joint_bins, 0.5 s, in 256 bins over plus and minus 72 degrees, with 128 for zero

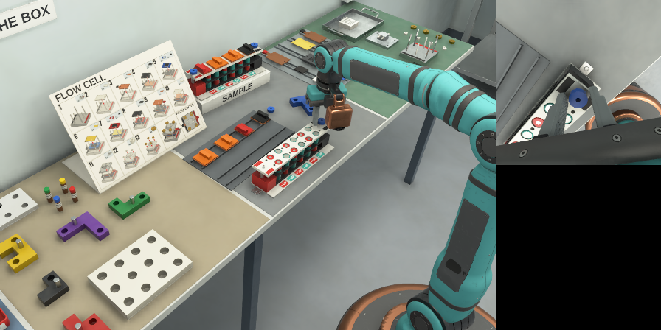R joints -1 0 105 0 75 -160, 646 8 93, 0 0 -100, -33 -95 0, 33. Camera -273 859 1030, 62 -39 -68, -51 -86 3

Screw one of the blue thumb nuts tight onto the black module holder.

128 128 128 128 128 127 42
